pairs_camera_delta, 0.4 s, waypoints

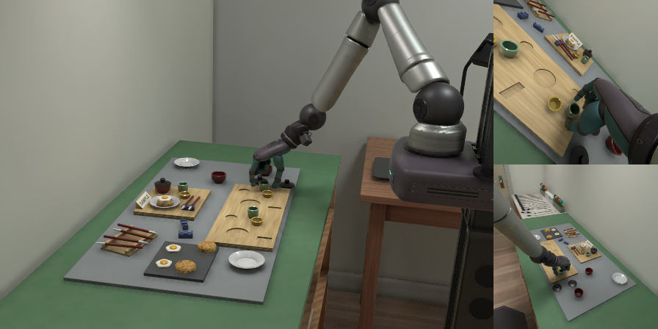R 50 54 1747, -12 93 34, -99 -9 -9, 30, tips 14 16 125, 15 77 126, 7 44 68, -10 40 60, -22 40 54. Base. Camera 689, 3 -94 -34

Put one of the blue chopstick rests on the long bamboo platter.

position x=-9 y=-17 z=-20 rotation rx=+0.1 ry=-4.8 rz=-1.8 thumb thumb_x=+0 thumb_y=+1 thumb_z=+0 index index_x=+0 index_y=+0 index_z=+0 middle middle_x=-1 middle_y=+0 middle_z=+6 ring ring_x=-1 ring_y=+1 ring_z=+3 little little_x=+1 little_y=-2 little_z=+3 | base forward=+0 left=+0 turn_left=+0.0
